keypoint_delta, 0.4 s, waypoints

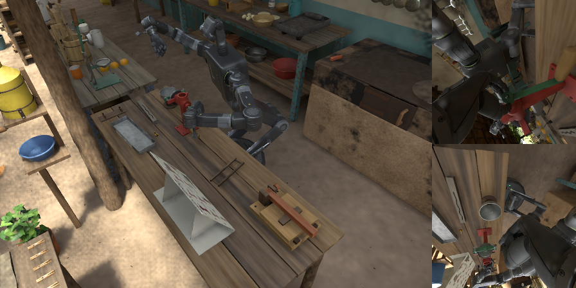R -411 841 1783, 15 34 -93, 36 86 37, 0, tips 21 44 80, 17 48 124, 6 44 75, -10 40 66, -22 39 60. L -184 965 1364, -53 30 79, -84 -7 -54, 21, tips 15 -28 124, 24 -66 125, 6 -62 125, -10 -43 56, -22 -42 51. Base. Camera 1171, -3 67 74, 100 5 0

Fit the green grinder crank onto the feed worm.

Rt500500500i500499500m500500500r500500500l500500501 L492500511513501508488499492t500479493i498513496m500510496r500500500l501501500 B500500500
